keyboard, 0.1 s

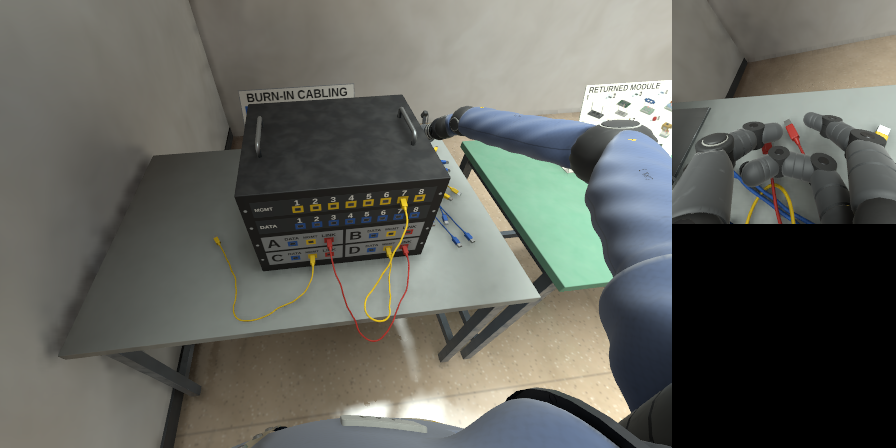R 281 710 1070, -37 64 67, 92 33 20, 0, tips 0 -13 168, 15 35 178, -15 -25 119. Base. Head -7 49. Camera 1564, 0 76 65, 100 0 0

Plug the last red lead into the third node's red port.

> thumb 0 -5 0 index 0 -5 0
